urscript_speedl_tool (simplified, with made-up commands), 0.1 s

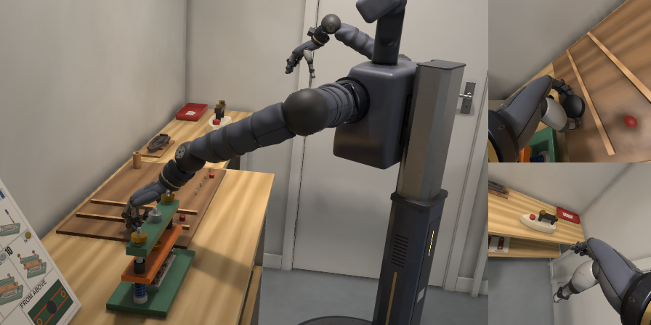R 239 341 2043, 0 100 0, -77 0 63, 96, tips 15 -12 123, 21 106 124, 4 106 125, -13 107 122, -28 104 102. L -203 594 1164, 0 100 0, 100 0 -7, 51, tips 15 -12 124, 24 -79 125, 6 -79 125, -10 -40 66, -21 -39 60. Base. Camera 621, 2 33 94, 100 -6 0

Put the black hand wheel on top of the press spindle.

right: speedl(in_tool([0.000, 0.000, 0.000, 0.00, 0.00, 0.00]), a=5)
right: rq_move(0)
right: set_thumb([0.000, 0.000, 0.000])
right: set_index([0.000, 0.000, 0.000])
right: set_middle([0.000, 0.000, 0.000])
right: set_ring([0.000, 0.000, 0.000])
right: set_little([0.000, 0.000, 0.000])
left: speedl(in_tool([0.000, 0.000, 0.000, 0.00, 0.00, 0.00]), a=5)
left: rq_move(169)
left: set_thumb([0.005, -0.077, -0.030])
left: set_index([0.000, 0.041, -0.010])
left: set_middle([0.000, 0.041, -0.014])
left: set_ring([0.000, 0.000, 0.000])
left: set_little([0.000, 0.000, 0.000])
set_base([0.000, 0.000, 0.00])
